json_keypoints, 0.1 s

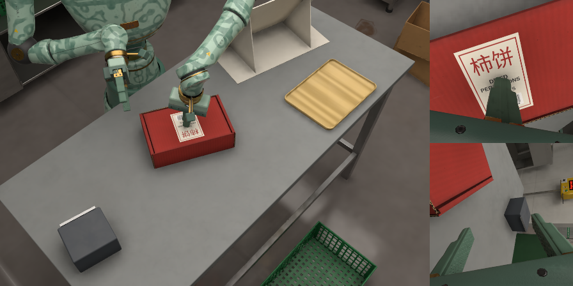R 424 -85 153, 90 -10 -43, 42 -6 90, 80. L 502 77 87, -6 -12 -99, -51 -85 14, 0. Base. Camera 1307 -112 1113, -55 19 -81, 33 94 0
{"right": {"points": [316.0, -73.1, 204.5, 402.6, -82.2, 108.0, 445.0, -88.4, 198.4]}, "left": {"points": [509.7, 91.5, 206.1, 497.4, 68.4, 88.5, 507.5, 85.4, 85.8]}, "base": [0.0, 0.0, 0.000]}

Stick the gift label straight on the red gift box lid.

{"right": {"points": [326.5, -107.8, 233.6, 400.6, -120.4, 127.5, 452.7, -130.7, 212.4]}, "left": {"points": [499.3, 92.2, 214.6, 486.5, 69.2, 97.1, 496.7, 86.2, 94.3]}, "base": [0.1, 0.0, 0.000]}
